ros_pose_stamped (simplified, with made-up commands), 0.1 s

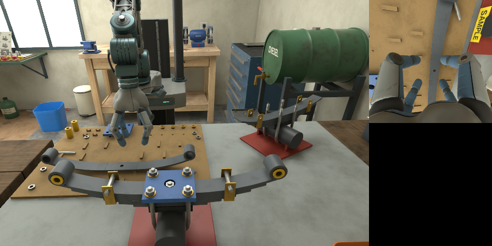R 590 15 114, 13 1 -99, 75 -66 9, 71, tips 0 -45 157, 45 0 157, 0 45 157, -45 0 158. Base. Camera 1218 165 487, -89 2 -46, 3 100 -2
pose: {position: {x: 0.5904, y: 0.0153, z: 0.1138}, orientation: {x: 0.908, y: 0.413, z: 0.063, w: 0.023}}
gripper: {position: 0.0711}
thumb: {thumb_x: 0.0000, thumb_y: -0.0448, thumb_z: 0.1574}
index: {index_x: 0.0452, index_y: 0.0000, index_z: 0.1572}
middle: {middle_x: 0.0000, middle_y: 0.0453, middle_z: 0.1575}
ring: {ring_x: -0.0451, ring_y: 0.0000, ring_z: 0.1578}
base: {forward: 0.0000, left: 0.0000, turn_left: 0.000}

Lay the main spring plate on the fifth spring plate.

pose: {position: {x: 0.6107, y: -0.0306, z: 0.0966}, orientation: {x: 0.918, y: 0.394, z: 0.044, w: 0.020}}
gripper: {position: 0.0708}
thumb: {thumb_x: 0.0000, thumb_y: -0.0447, thumb_z: 0.1574}
index: {index_x: 0.0457, index_y: 0.0000, index_z: 0.1572}
middle: {middle_x: 0.0000, middle_y: 0.0450, middle_z: 0.1574}
ring: {ring_x: -0.0449, ring_y: 0.0000, ring_z: 0.1578}
